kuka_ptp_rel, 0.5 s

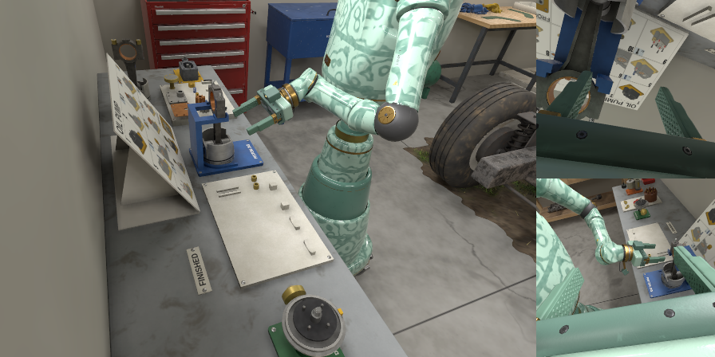R joints 59 42 -43 115 -84 79 -65, 365 -48 450, -17 90 -40, 98 21 6, 110. L joints 13 41 -60 120 -8 -102 128, 415 250 149, 87 35 -36, -40 91 -10, 78. Torso joints 513. Base. Camera 460 1061 612, -12 -77 -63, -99 9 8

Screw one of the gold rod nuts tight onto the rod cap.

R: PTP_REL {A1 0.07, A2 -0.03, A3 0.00, A4 -0.05, A5 0.01, A6 0.04, A7 0.02}
L: PTP_REL {A1 0.23, A2 5.16, A3 9.70, A4 2.82, A5 28.30, A6 0.78, A7 -4.35}
L: GRIP(51.0)
